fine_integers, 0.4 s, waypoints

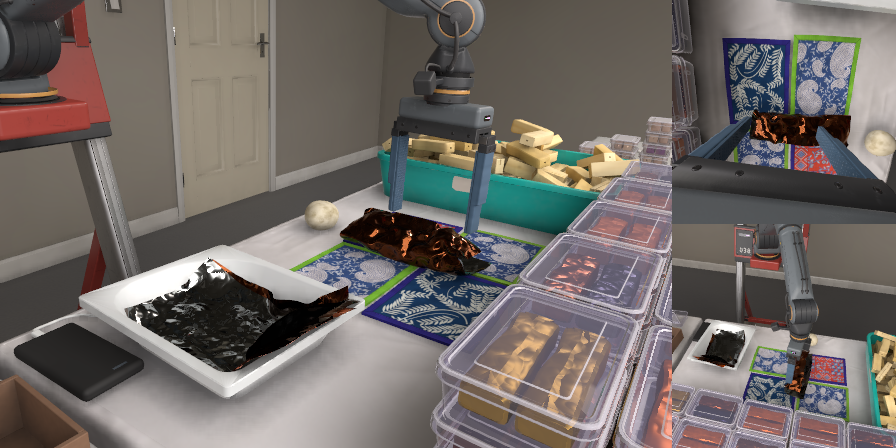R 736 241 101, -1 -2 -100, -99 14 1, 122. Camera 1018 -476 352, -50 79 -34, 84 55 4
73561,24065,10083,20508,-23521,119,12180

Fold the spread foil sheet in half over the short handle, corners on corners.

73378,23851,8884,19835,-24143,-298,12180
